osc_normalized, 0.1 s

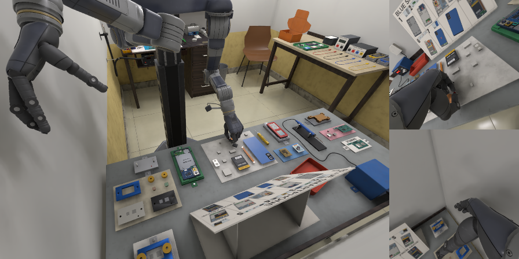R 613 -332 471, 38 43 -82, 58 -80 -15, 96, tips 15 -12 123, 21 106 124, 4 106 125, -13 107 122, -28 104 102. L 416 163 11, 2 0 -100, -99 -10 -2, 0, tips 17 -36 107, 19 -56 108, 6 -43 74, -10 -40 66, -21 -39 60. Base. Camera 933 -218 654, -69 25 -68, 34 94 1

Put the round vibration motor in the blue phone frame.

[0.000, 0.000, 0.000, 0.000, 0.000, 0.000, -1.00, 0.000, 0.000, 0.000, 0.000, 0.000, 0.000, 0.000, 0.000, 0.000, 0.000, 0.000, 0.000, 0.000, 0.000, 0.000, 0.000, 0.000, 0.000, 0.000, 0.000, 0.000, 1.00, 0.006, -0.014, -0.005, 0.008, 0.012, -0.005, -0.001, 0.001, -0.016, 0.001, 0.000, -0.014, 0.003, 0.000, -0.014, 0.000, 0.000, 0.000]
